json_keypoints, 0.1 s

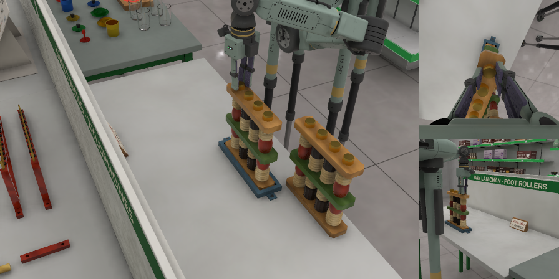R 619 16 267, 0 0 -100, -97 24 0, 26. Base. Camera 1620 596 1021, -63 -43 -64, -57 82 0
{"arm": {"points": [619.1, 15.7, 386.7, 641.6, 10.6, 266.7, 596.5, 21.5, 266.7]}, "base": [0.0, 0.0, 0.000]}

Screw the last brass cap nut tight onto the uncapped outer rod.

{"arm": {"points": [618.6, 15.6, 386.8, 626.4, 9.3, 266.8, 611.2, 22.5, 266.8]}, "base": [0.0, 0.2, 0.000]}
